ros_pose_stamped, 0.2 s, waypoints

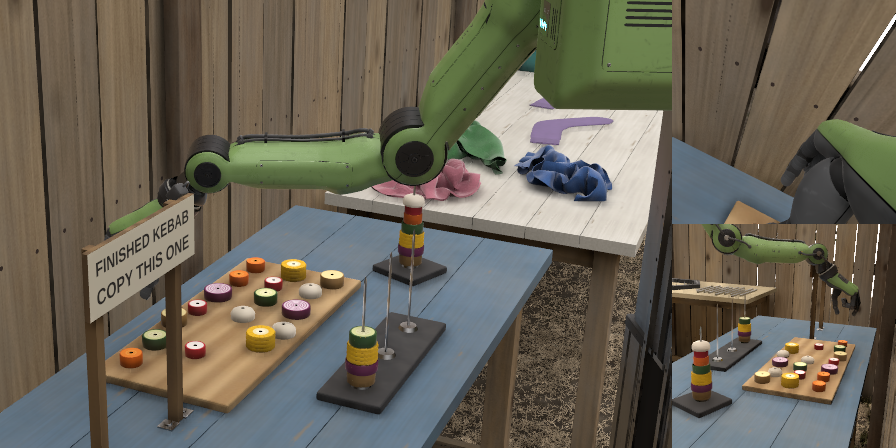R 650 -233 140, 10 19 -98, 89 -46 0, 25, tips 15 19 124, 15 75 125, 6 43 74, -10 41 66. Base. Camera 485 1280 802, -8 -93 -35, -100 8 3
pose: {position: {x: 0.6499, y: -0.2325, z: 0.1396}, orientation: {x: -0.849, y: -0.518, z: -0.090, w: 0.055}}
gripper: {position: 0.0253}
thumb: {thumb_x: 0.0151, thumb_y: 0.0190, thumb_z: 0.1243}
index: {index_x: 0.0151, index_y: 0.0751, index_z: 0.1252}
middle: {middle_x: 0.0064, middle_y: 0.0434, middle_z: 0.0745}
ring: {ring_x: -0.0100, ring_y: 0.0406, ring_z: 0.0664}
base: {forward: 0.0000, left: 0.0000, turn_left: 0.000}

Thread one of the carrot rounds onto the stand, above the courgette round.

pose: {position: {x: 0.6500, y: -0.2327, z: 0.1335}, orientation: {x: -0.849, y: -0.518, z: -0.090, w: 0.055}}
gripper: {position: 0.0256}
thumb: {thumb_x: 0.0152, thumb_y: 0.0191, thumb_z: 0.1243}
index: {index_x: 0.0150, index_y: 0.0746, index_z: 0.1245}
middle: {middle_x: 0.0063, middle_y: 0.0434, middle_z: 0.0746}
ring: {ring_x: -0.0099, ring_y: 0.0405, ring_z: 0.0667}
base: {forward: -0.0002, left: 0.0000, turn_left: 0.000}
